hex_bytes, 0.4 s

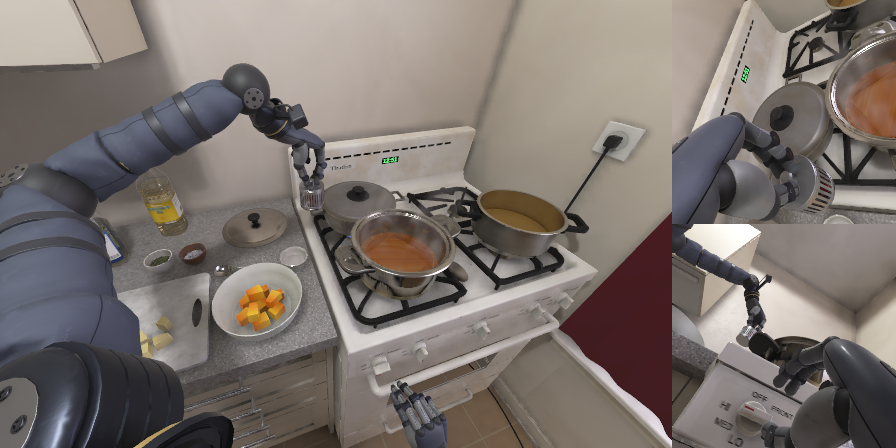R 136 652 220, -47 -1 88, 2 -100 0, 35, tips 15 22 125, 23 72 125, 6 72 125, -10 40 66, -21 39 60. L -59 279 520, 0 100 0, -69 0 -73, 6, tips 15 -40 124, 24 -59 125, 6 -63 125, -10 -43 56, -22 -42 51. Base. Head 32 38. Camera 1474, 0 61 79, 100 0 0

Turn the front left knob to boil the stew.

800800800800800800A32800800800800800800800800800800800800800800800800800800800800800FFF800800800800800800800800800800800800800800800800800800800800
